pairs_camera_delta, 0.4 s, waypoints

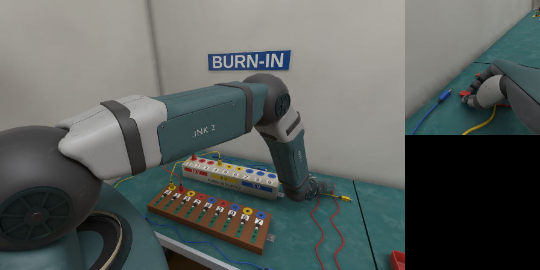R 431 185 770, 19 18 96, 98 2 -20, 2, tips 16 34 125, 16 58 127, 6 44 75. Base. Camera 508, -6 -92 -39

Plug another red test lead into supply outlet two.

position x=-1 y=+2 z=+1 rotation rx=-0.1 ry=-0.2 rz=+0.1 grip=-2 thumb thumb_x=+0 thumb_y=+14 thumb_z=-5 index index_x=+2 index_y=-15 index_z=-6 middle middle_x=+0 middle_y=+0 middle_z=-3
